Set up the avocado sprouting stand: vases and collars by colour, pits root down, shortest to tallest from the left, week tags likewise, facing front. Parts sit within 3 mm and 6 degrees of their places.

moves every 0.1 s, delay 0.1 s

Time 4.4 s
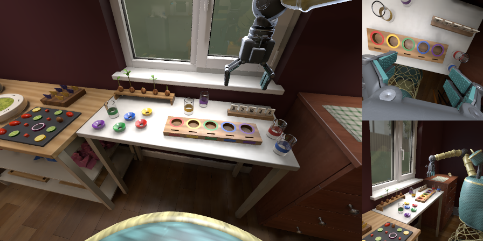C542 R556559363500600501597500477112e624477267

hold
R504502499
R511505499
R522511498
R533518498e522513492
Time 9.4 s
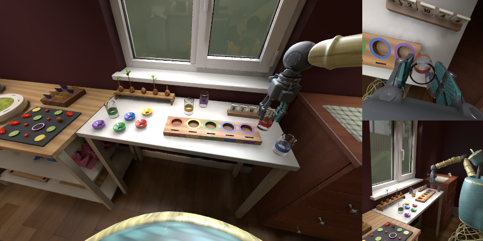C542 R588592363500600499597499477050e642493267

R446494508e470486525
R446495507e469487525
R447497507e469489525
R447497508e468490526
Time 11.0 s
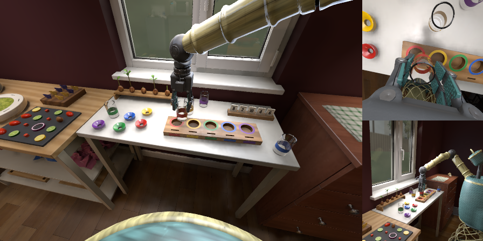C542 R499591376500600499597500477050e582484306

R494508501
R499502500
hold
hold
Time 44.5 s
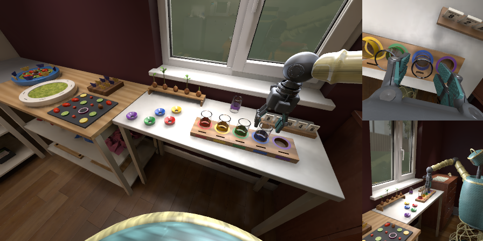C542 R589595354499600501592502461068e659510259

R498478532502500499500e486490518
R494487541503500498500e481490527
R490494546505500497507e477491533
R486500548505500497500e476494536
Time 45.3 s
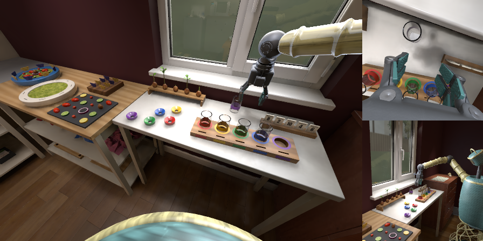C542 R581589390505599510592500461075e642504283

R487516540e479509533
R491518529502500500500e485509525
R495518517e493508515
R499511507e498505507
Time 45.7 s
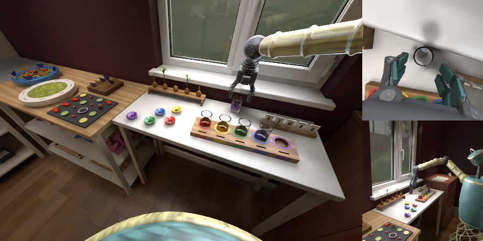C542 R576596405505599512592500461075e632508298

Re500502502
hold
hold
hold
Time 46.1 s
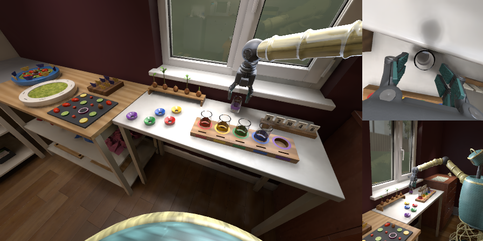C542 R576598406505599512592500461075e632509299

hold
R500500499
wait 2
R501506501
R501513502
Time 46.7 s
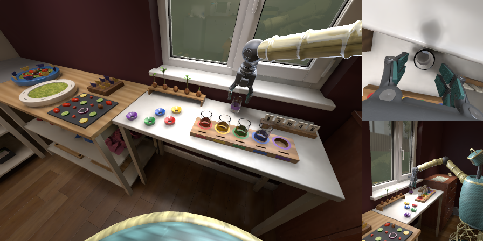C542 R576598405505599513592500461075e632508299

R501517502
R500516502
R500511501e501506504
R500506501e502505502
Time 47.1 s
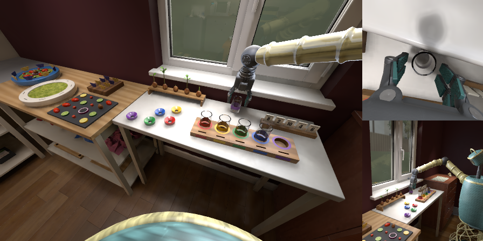C542 R576605406505599512592500461075e632511301

R500502500
hold
R499499500500500500471
R499500500
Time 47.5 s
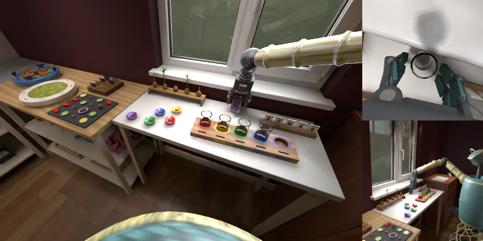C542 R576606406505599512592500461075e632512301

hold
R500500500
hold
hold
R500500500500500500493
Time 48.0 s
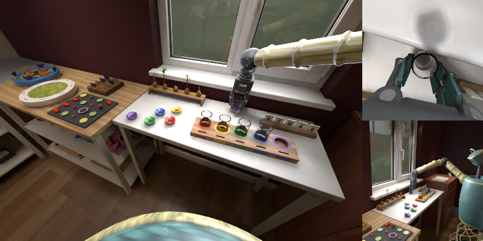C542 R576606406505599512592500461051e632512301

R500500500500500500504
hold
hold
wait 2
R501492498
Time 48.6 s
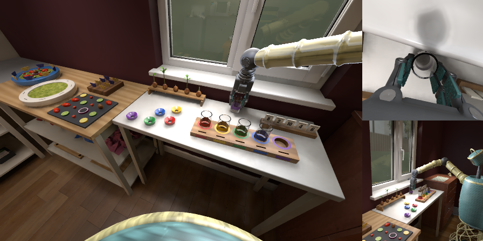C542 R576606407505599512592500461051e632512301

R502484494500498499500
R507476484500496500500e512492481
R513474473500495500500e521492471
R520476465500494500500e527493463
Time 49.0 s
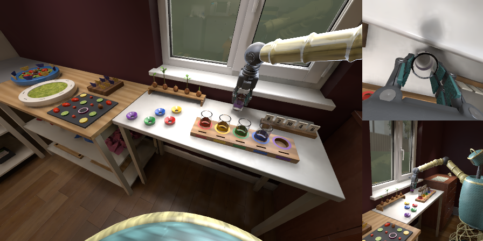C542 R579598402505599513593500464051e635509297

R522480460500493500500e529496459
R523483459499492500500e530500457
R526485459499491500500e530503456
R528489459499489500500e531507455
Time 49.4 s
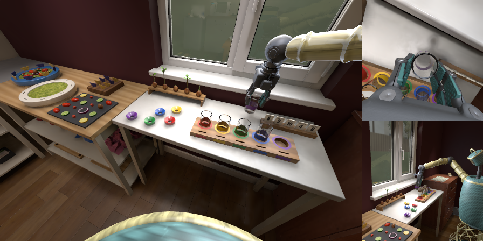C542 R588590385504599514597500475051e647507280

R528493458499488500500e532513455
R526498456499488500500e531517455
R524502455499488500500e529520454
R521505454499489500500e527523454
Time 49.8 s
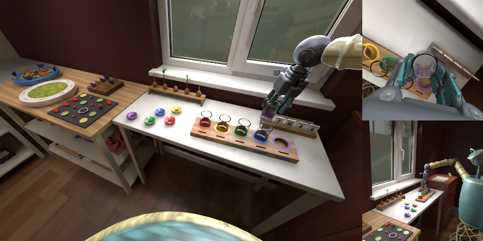C542 R600588366501599514600500492051e660513259

R518508454499490500500e525526455
R514511456499491500500e522527459
R511515461499492500500
R507517473499494500500
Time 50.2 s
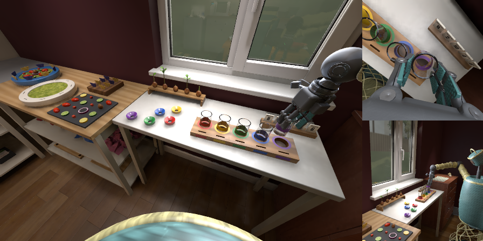C542 R607592347499599514600500507051e671523240

R503516486499496500500
R500510495
hold
hold
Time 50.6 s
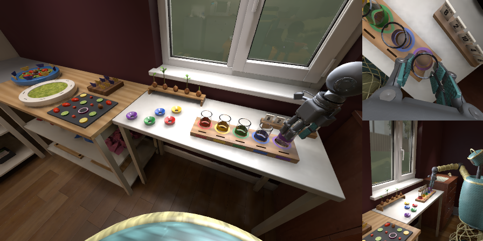C542 R609598341498599513599501512051e675530233

hold
hold
R499500500
R499502500
R499504500
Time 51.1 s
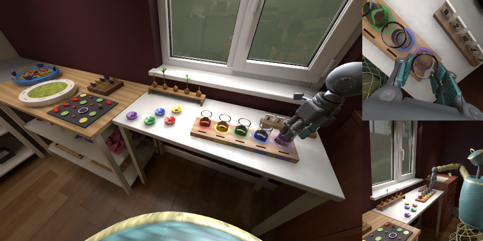C542 R609598341498599513599501512051e675530233

R500505500
R500505500501500499500
R499505500
R499504500
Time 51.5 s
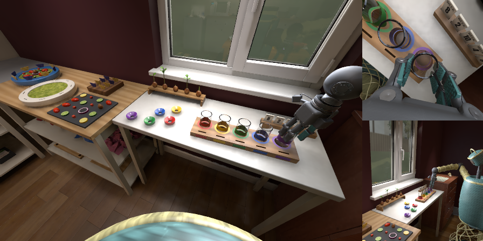C542 R609600341499599513599500512051e675530234

R499505500
R500505499
R500505499
R499505500
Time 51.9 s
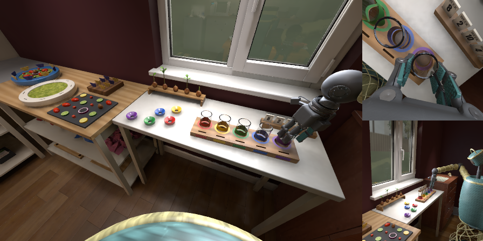C542 R609603341499599514599500512051e675531234

R499505500
R499504500
R499499500
hold
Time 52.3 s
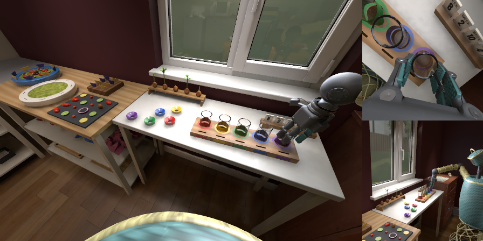C542 R609604341499599514599500512051e675531234

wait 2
R500499500
hold
R500500500500500500517
hold
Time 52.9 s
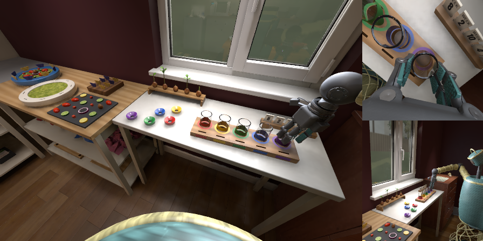C542 R609604341499599513599500512051e675531234

hold
hold
R499496499
R499488498
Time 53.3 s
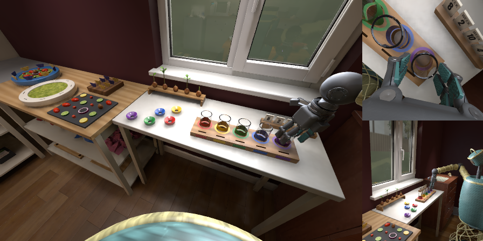C542 R609604341499599513599500512068e675531234

R497479498
R493471500
R484470504499499500500
R472475509499498500500e487476520
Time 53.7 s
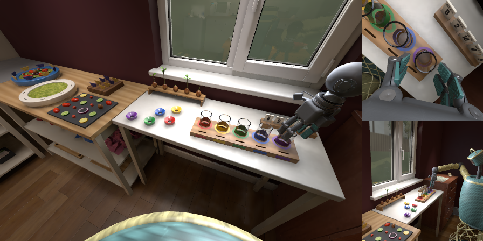C542 R607596341499599514599500512068e674528233

R462481514499497500500e482473530
R455488517498496500500e477470538
R452493518498496500500e474471541
R450495518499496500500e472473541
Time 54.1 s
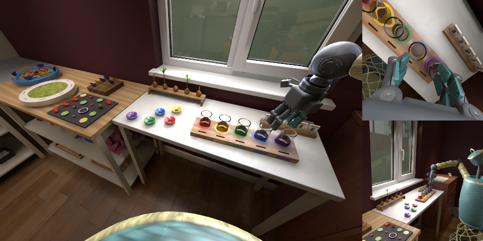C542 R592587346498599511599500516068e666516245

R450496517499495500510e471477541
R450498518499495500500e470480541
R451499518499496500500e468482541
R451499518499496500500e467484540
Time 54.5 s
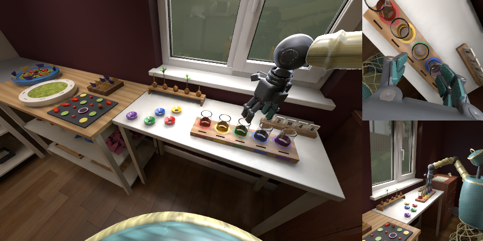C542 R568585355499600509597499523078e649502268

R450500517498496501500e466487539
R450501517499495501500e465490538
R451502518499495500500e464492537
R451502518499496500500e462494537
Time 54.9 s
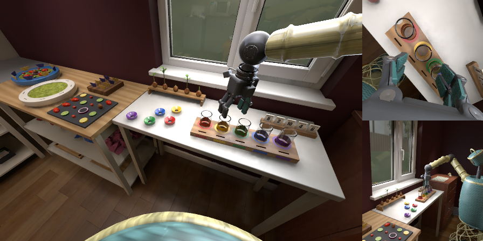C542 R549585361499600506596500529078e638498281

R450504517499496500500e462496536
R451505517499496500500e461498535
R451507517499496500500e461501534
R452510517499496500500e460504533
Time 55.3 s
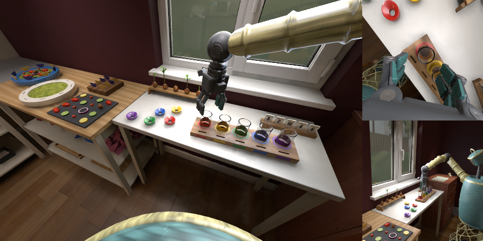C542 R528587369499600503594500535078e620496298

R453513517499496500500e460506532
R453515517500496500500e460508531
R454519517500496500500e460511530
R457524516499497500500e461514528
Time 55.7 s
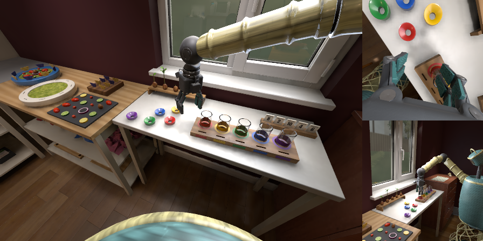C542 R507592377500600501591500540078e602498312

R461528515499498500500e463517526
R467532512500498500500e469519524
R475533509e476518520
R486529506501499501500
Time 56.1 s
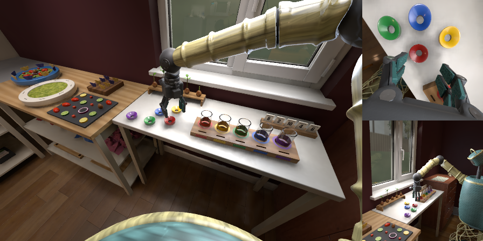C542 R490604383501600499590500544078e586505324

R495520503
R500509501
R500502500500500500500
hold
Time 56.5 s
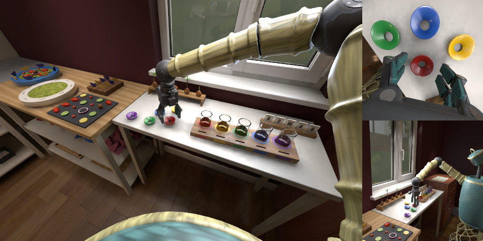C542 R486613384500600500589500545078e581510328

hold
R501506499
R501512499
R500511500
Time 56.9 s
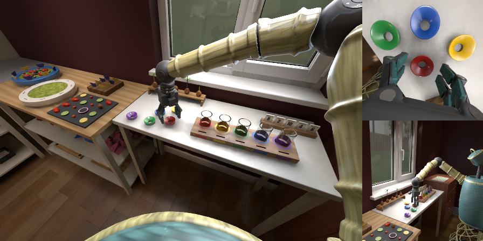C542 R486614384500600500589500545078e581510329

R500507500
hold
hold
R500500500500500500475
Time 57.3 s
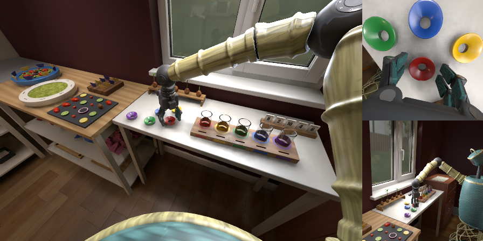C542 R486618384500600500589500545078e581511329

hold
hold
hold
hold
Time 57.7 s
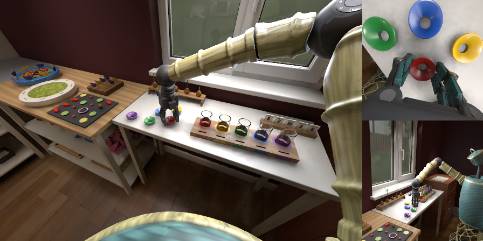C542 R486618384500600500589500545056e581511329

hold
R501492499500500500496e504498498
R504482499e508494494
R514472497e515488488
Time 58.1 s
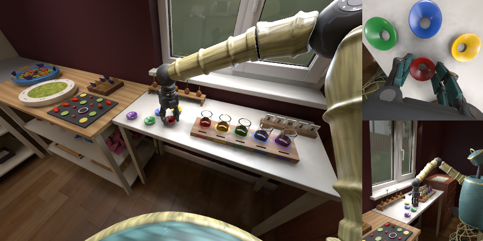C542 R486615384500600500589500545056e581511329

R524467494499500499500e523485484
R533465493498500499500e529485481
R538467492497500499500e532487479
R541469492497500498500e532489479
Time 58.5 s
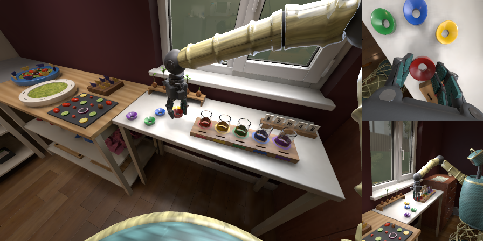C542 R498602382501600499589500545055e591505322

R542471491496500498500e531490479
R544475490495500498500e530492479
R545482490495500497500e530496481
R541491491496500497500e526500484
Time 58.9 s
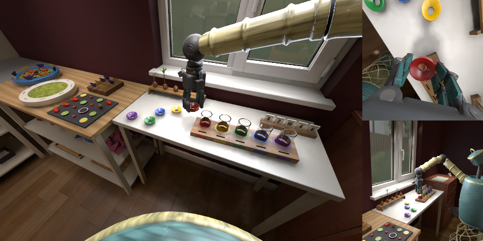C542 R516590377503600493589501545055e605501313

R534499493497500498500e521502488
R522507496e514504494
R511511498499500499500
R504509499499500499500
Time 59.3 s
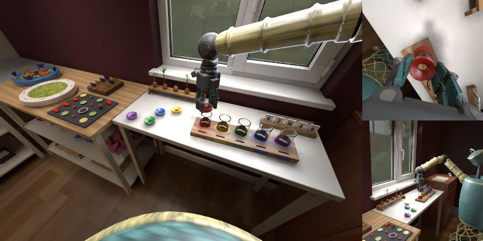C542 R529590375505599490589500545055e615501307

hold
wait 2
R500500500
R500502500
R499504500
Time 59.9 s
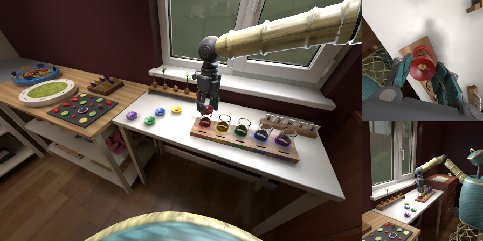C542 R529592375506599489589500545055e615502307

R499505500
R499504500
R499503500501500501500
R499503501504500502500
